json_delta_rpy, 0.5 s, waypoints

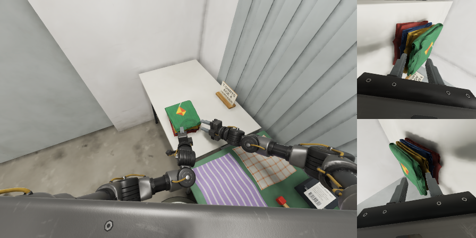R 583 -128 101, 61 66 -44, -44 -18 -88, 43. L 526 -7 103, 89 8 -45, 43 18 88, 45. Base. Head 2 54. Camera 123 2 789, 59 2 -81, 3 -100 0

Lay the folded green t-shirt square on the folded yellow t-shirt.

{"right": {"position": {"x": -10.9, "y": -9.1, "z": 4.4}, "rotation": {"roll": 0.1, "pitch": 0.0, "yaw": 0.0}}, "left": {"position": {"x": -0.1, "y": -0.1, "z": 0.0}, "rotation": {"roll": 0.0, "pitch": -0.1, "yaw": 0.0}}, "head": {"pan": -0.1, "tilt": 0.0}}
